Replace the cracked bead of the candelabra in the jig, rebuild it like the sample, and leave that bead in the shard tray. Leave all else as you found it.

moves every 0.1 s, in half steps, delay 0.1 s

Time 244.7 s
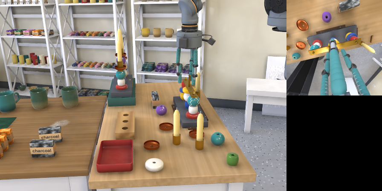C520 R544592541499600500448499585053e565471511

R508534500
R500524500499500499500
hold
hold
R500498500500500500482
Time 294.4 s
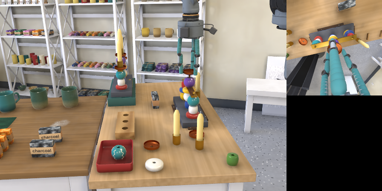C520 R544582541500600500447500585055e571464512

R499512501
R499516501
R500518500
hold
hold
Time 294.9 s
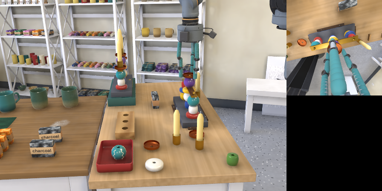C520 R544586541500600500447500585055e570466513

R500500500
hold
R500500500500500500513
hold
hold
hold
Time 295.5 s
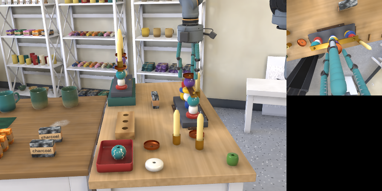C520 R544586541500600500447500585064e570467513

hold
hold
R500484500
R501468499500500500503
R510466485500502500500e510472476
R521476467500506500500e512468469
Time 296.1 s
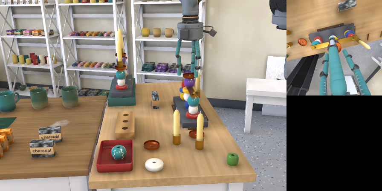C520 R544583541500600500447500585068e571465512

R528496437500508500500e507468463
R533518413500510500500
R526536400499512499500
R515546397499512499500
R502554398499512499500
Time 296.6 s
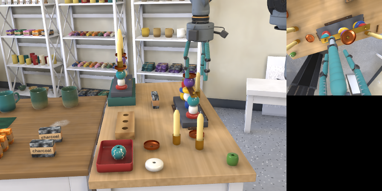C520 R551584524499600500454499589071e571458502

R494556401500512500500
R485560406500512500500
R477562412499510499500
R472564424499510499500
R469564441500510500500
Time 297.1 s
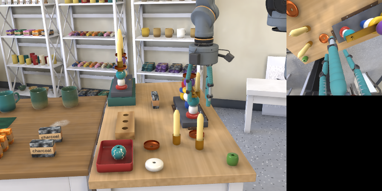C520 R549599497500600500464500593071e554466493

R478562463499510501500
R488556481499506501500
R496540496
R499526499
R500512500501500501500
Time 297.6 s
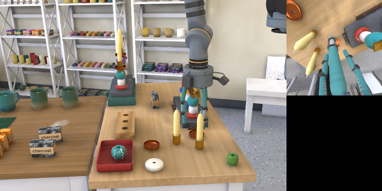C520 R544615488500600500471500596071e542481489

R500504500
hold
hold
R501516501
R501534501
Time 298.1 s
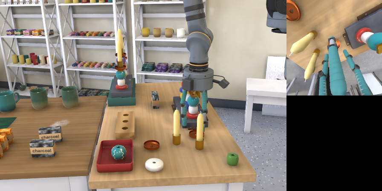C520 R544616488500600500471500596071e541483490

R501540501
R499534501
R500524500
R500516500
R500510500
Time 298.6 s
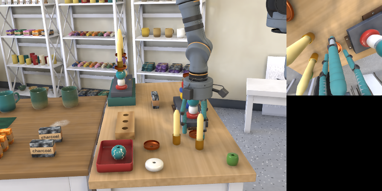C520 R544625488500600500471500596071e538492492

hold
hold
R500498500500500500482
hold
hold
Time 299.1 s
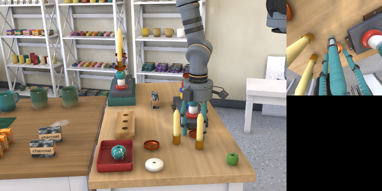C520 R544626488500600500471500596069e538493492

hold
hold
hold
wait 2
R500486500
R500470500
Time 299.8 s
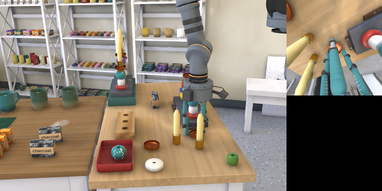C520 R544626488500600500471500596055e538493492

R501444501500498500500
R503424503500494500500
R503410511499490499500
R501406521499488499500
R500410538500486500500
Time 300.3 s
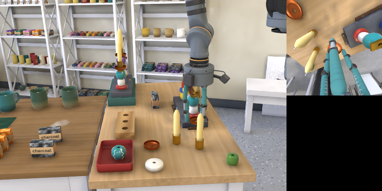C520 R544613489499600500468500595055e544477489

R503420552500486500500
R503434569499486499500
R501448579499486499500
R502464578500486500500
R503476569500486500500
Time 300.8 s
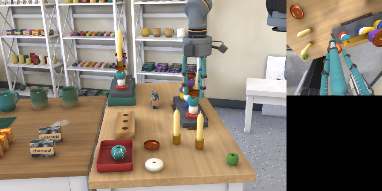C520 R545590505500600500455500589055e560460493

R502490554500490500500
R500504541500492500500
R499516523
R500522508
R500518500
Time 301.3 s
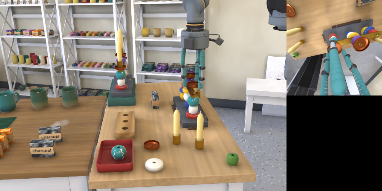C520 R545589518500600499447501585055e565461500

R500512500
hold
R500502500
hold
hold
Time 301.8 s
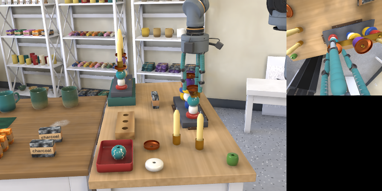C520 R545592518500600500447500585055e563463502

R500502500
R500506500
R500510500
R500514500
R500516500
R499516501
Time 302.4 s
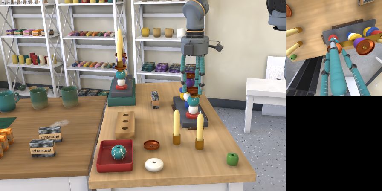C520 R545594518500600500447500585055e562465503

R500510500
hold
hold
R500500500
R500502500500500500512
hold
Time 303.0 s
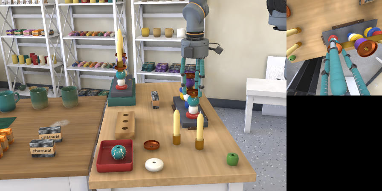C520 R545596518500600500447500585055e561466503

hold
hold
hold
hold
R500484500
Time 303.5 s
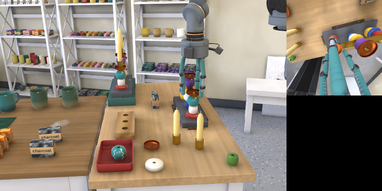C520 R545596518500600500447500585067e561467504

R497468500500500500504
R487458495500504500500
R472460491500508500500
R447476476500514500500
R426496463500518500500
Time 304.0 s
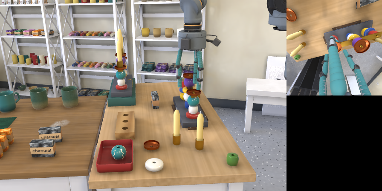C520 R542588517500600500450500587071e563462499

R419516450500520500500
R421530443500520500500
R425538436500520500500
R428542433500520500500
R435544429501520501500
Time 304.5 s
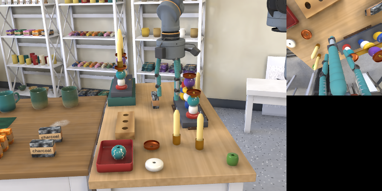C520 R520594502501600500468501595071e549468488

R442546425501520501500
R448544422500520503500
R454544422500518503500
R464542427501518501500
R472538433500518500500
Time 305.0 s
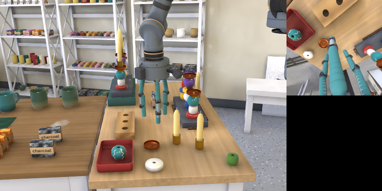C520 R506606481500600500486500599071e536480474

R483534447499516501500
R491534464499512501500
R496530484
R499524496
R500514500
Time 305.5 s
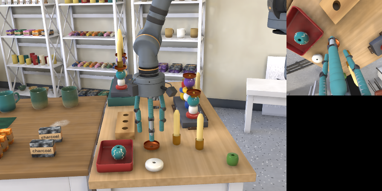C520 R503615471501600500497500600071e530488465

hold
hold
R501516499
R503534497
R501540499
